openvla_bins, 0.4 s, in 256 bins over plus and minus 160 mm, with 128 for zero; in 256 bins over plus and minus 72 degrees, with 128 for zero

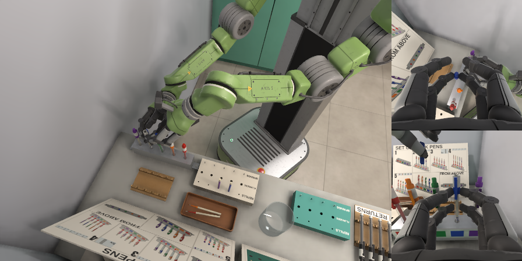R -155 24 836, -31 82 -48, -95 -26 18, 7, tips 18 -11 146, 18 12 146, -18 11 146, -18 -11 146. L -118 7 725, -69 39 61, -3 -86 51, 20, tips 18 18 146, 18 -18 146, -18 -12 149, -18 12 149. Base. Camera 833, -2 -51 -86

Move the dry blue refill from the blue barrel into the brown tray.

126 97 57 128 128 128 0 128 128 128 128 128 128 128 128 128 128 128 128 165 151 101 128 131 127 41 128 128 128 128 128 128 128 128 128 128 128 128 128 128 128
